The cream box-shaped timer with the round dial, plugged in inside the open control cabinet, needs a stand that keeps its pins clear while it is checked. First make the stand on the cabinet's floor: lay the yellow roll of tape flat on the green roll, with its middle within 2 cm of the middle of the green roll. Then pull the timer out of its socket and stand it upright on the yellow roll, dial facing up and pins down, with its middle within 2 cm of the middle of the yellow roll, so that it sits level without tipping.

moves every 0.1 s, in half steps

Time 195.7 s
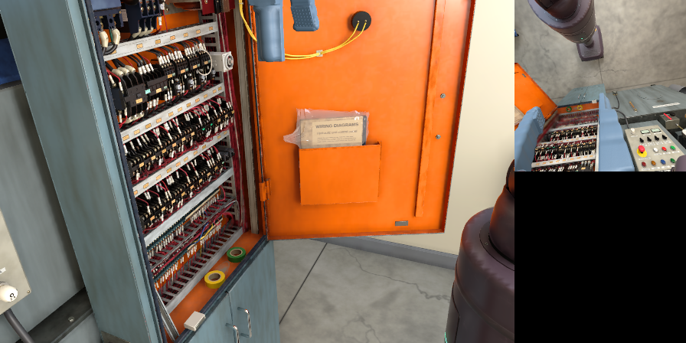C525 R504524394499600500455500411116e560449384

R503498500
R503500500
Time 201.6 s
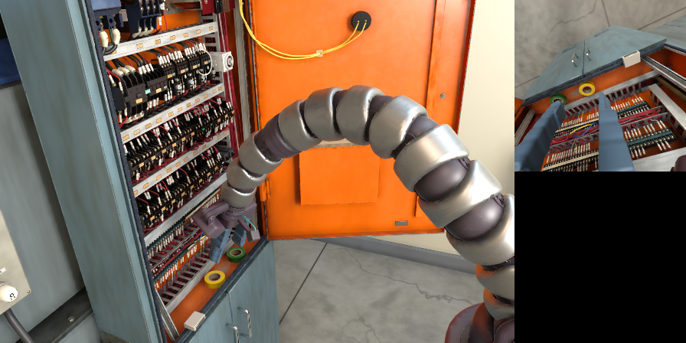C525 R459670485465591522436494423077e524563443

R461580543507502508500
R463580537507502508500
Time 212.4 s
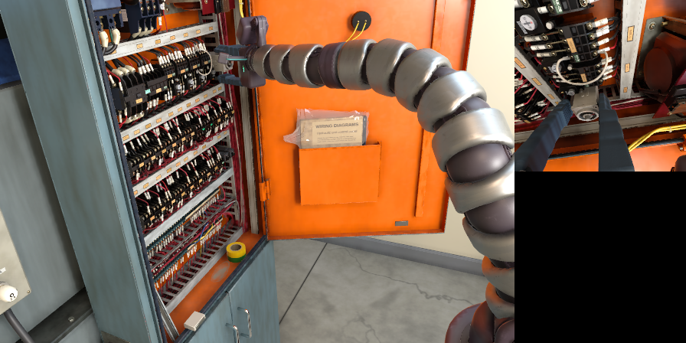C525 R471544557446499584500400499062e554539447

R500496497500500500460
R501496496500500500460
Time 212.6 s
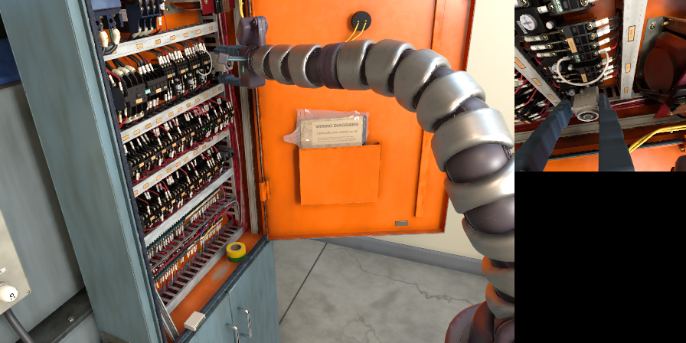C525 R471544557446500584500400500057e554539447

R503496497500500500460
R504494495500500500460
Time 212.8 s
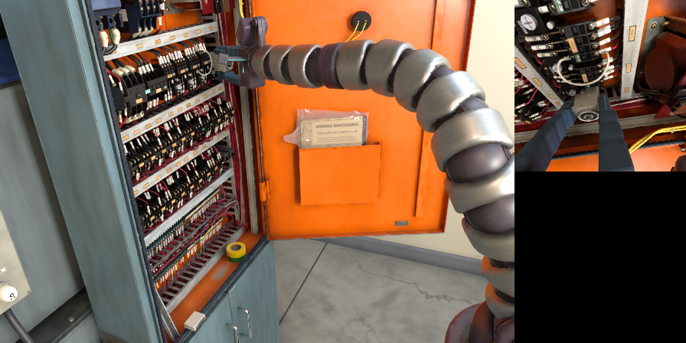C525 R470545557446500584500400500046e554539447

R504494495500500500490
R504492495500500500490
R504492495500500500490
hold
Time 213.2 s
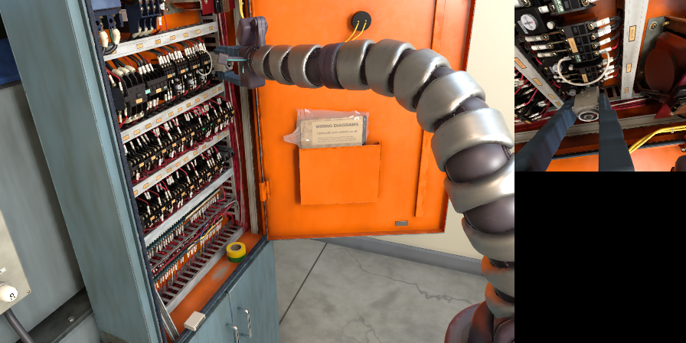C525 R470545557446500584500400500046e554539447

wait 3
R513492490
R521494486
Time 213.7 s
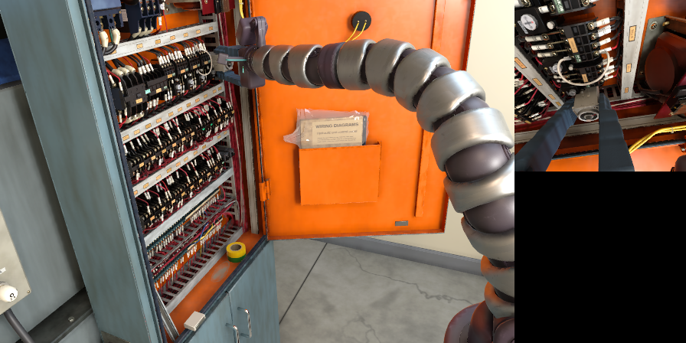C525 R470545557446500584500400500046e555539447

R531494481
R538494475
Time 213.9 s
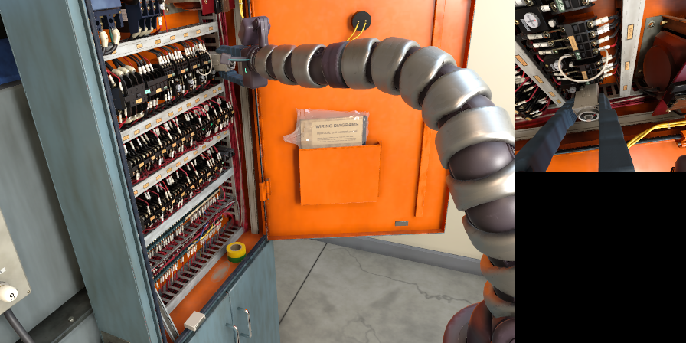C525 R474544555446499584500400499046e559538446

R526500480
R528504481
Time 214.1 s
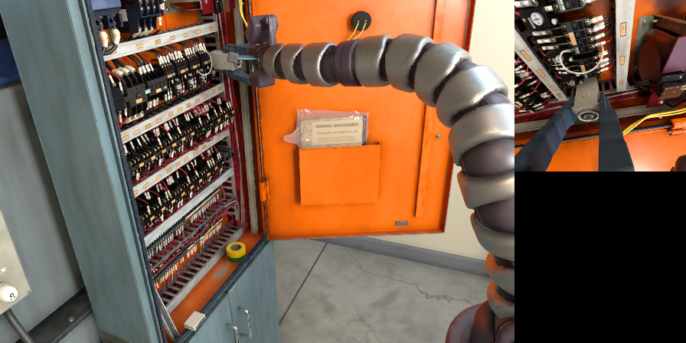C525 R478544553446499584500400499046e563537446

R539502470
R547500461
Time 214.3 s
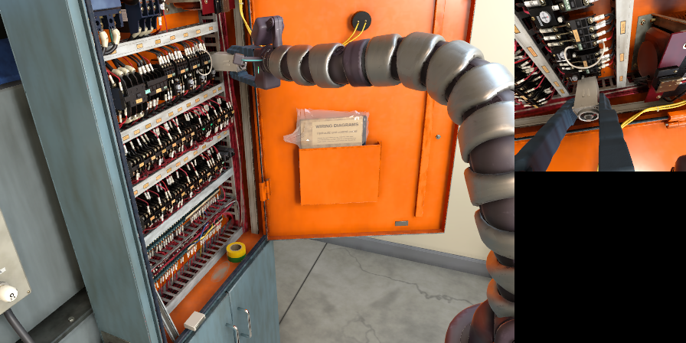C525 R482545551446499584500400499046e568537445

R538500456
R526502462
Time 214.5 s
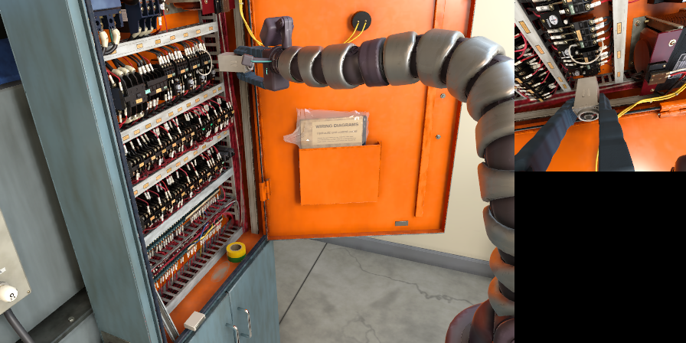C525 R486545546446499584500400499046e575536443

R513500474
hold
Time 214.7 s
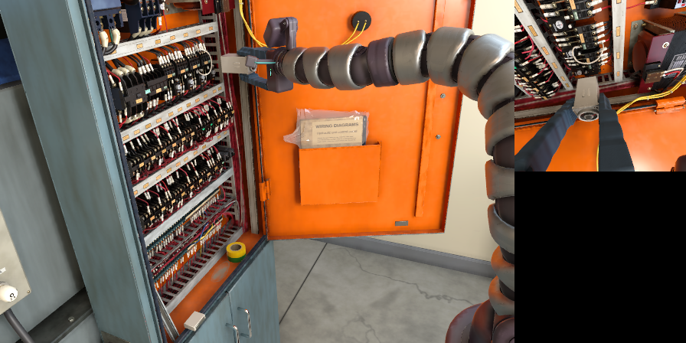C525 R488545543446499584500400500046e577535442

R500500497
hold
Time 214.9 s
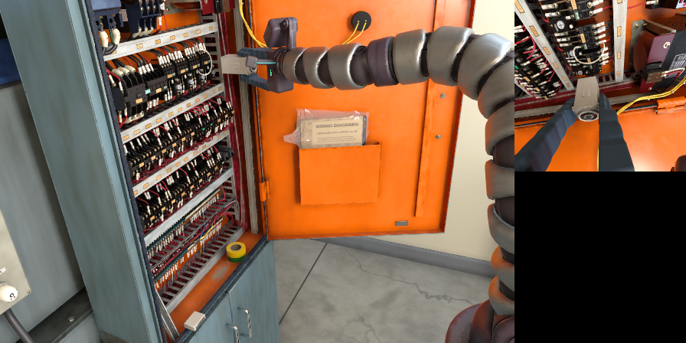C525 R488545543446500584500400500046e577535442

hold
hold
hold
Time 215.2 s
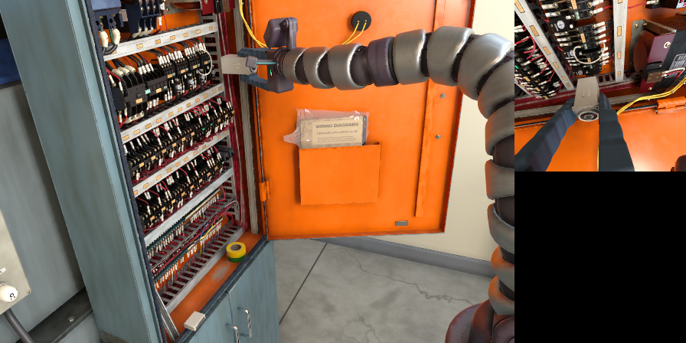C525 R488545543446500584500400500046e577535442

R501496493
hold
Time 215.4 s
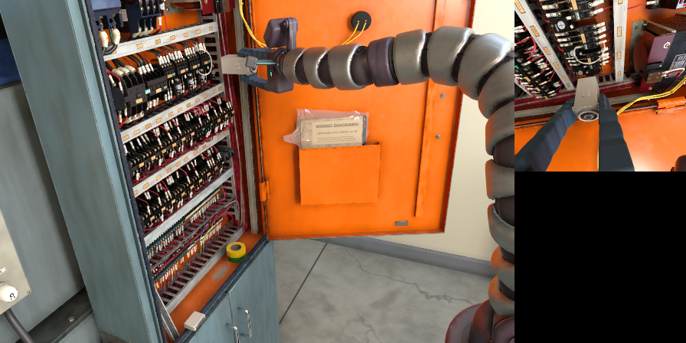C525 R488545543446500584500400500046e577535442

hold
hold
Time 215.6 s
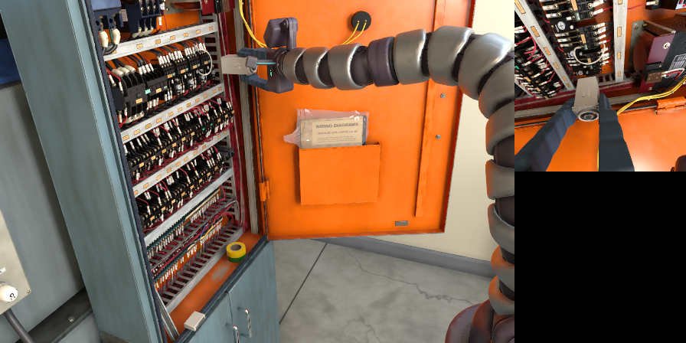C525 R488545543446500584500400500046e577535442

R500514484502496491500
R499534473502490481500
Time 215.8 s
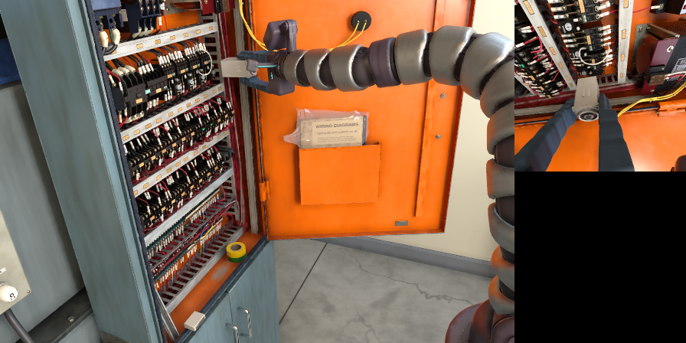C525 R487549541444502583495400499046e578535441

R499550466501488473500
R499558463499486469500
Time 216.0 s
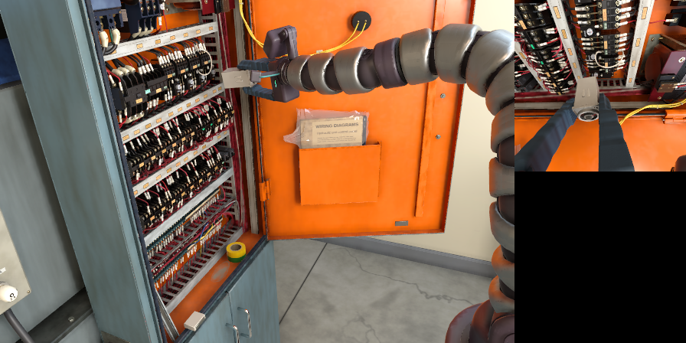C525 R487555538441507580484401497046e580534440

R495566465499484469500
R494570469499484469500
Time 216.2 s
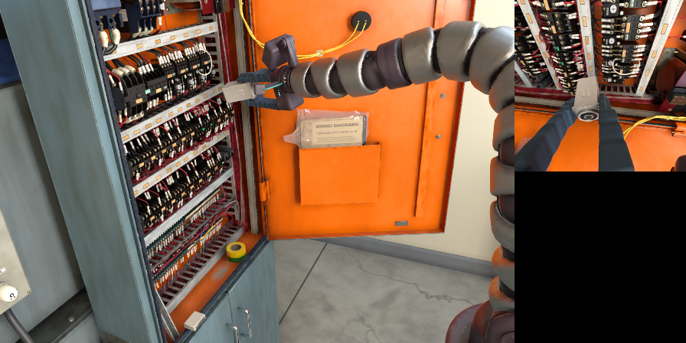C525 R486563534437514577473404496046e581533439

R494572479501484467500
R493574484501482467500
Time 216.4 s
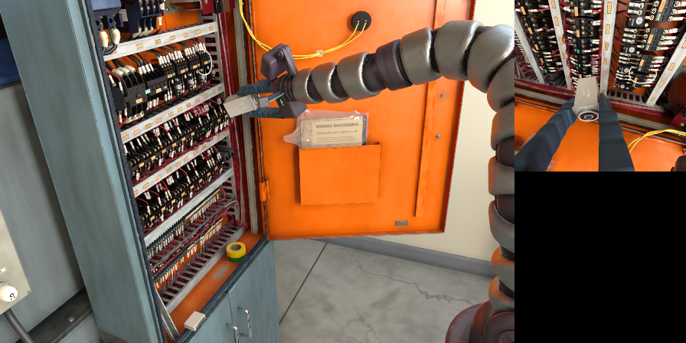C525 R485571532435522573462408493046e580533440

R491578485501482467500
R491574485501484467500
